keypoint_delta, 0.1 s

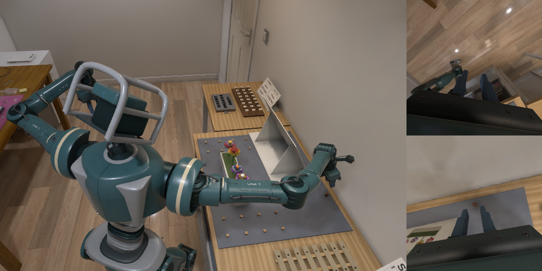R 570 886 753, 40 91 5, 14 0 -99, 27. L -500 723 1039, 0 100 0, 64 0 77, 30. Base. Camera 1000, 1 64 77, 100 -2 0

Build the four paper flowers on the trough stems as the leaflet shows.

R516538503499500501500500502 L500500500 B500500500
